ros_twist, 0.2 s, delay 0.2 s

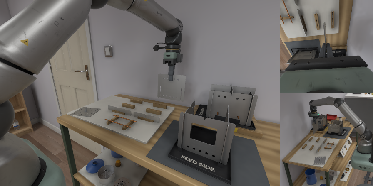R 640 -159 194, 0 0 -100, 100 1 0, 2. Base. Camera 36 -361 304, 81 52 -29, 54 -84 -2

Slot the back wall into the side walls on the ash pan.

twist: {linear: {x: -0.106, y: -0.180, z: 0.087}, angular: {x: 0.01, y: 0.00, z: -0.04}}
gripper: {position: 0.000}
cmd_vel: {linear: {x: 0.000, y: 0.000}, angular: {z: 0.00}}
